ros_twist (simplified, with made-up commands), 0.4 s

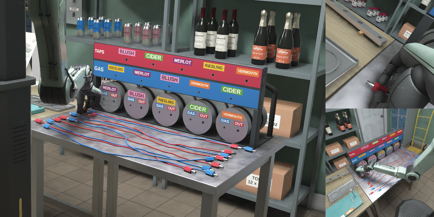R 634 336 1, 10 22 -97, 97 21 14, 3, tips 22 39 129, 24 71 131, 8 52 89, -13 48 79. Base. Camera -859 -987 558, 82 51 -25, 54 -84 7

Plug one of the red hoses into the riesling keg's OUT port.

twist: {linear: {x: 0.000, y: 0.000, z: 0.019}, angular: {x: 0.00, y: 0.00, z: 0.00}}
gripper: {position: 0.000}
thumb: {thumb_x: 0.005, thumb_y: 0.033, thumb_z: -0.015}
index: {index_x: 0.009, index_y: -0.029, index_z: -0.017}
middle: {middle_x: 0.000, middle_y: 0.000, middle_z: -0.016}
ring: {ring_x: 0.000, ring_y: 0.000, ring_z: -0.012}
cmd_vel: {linear: {x: 0.000, y: 0.000}, angular: {z: 0.000}}
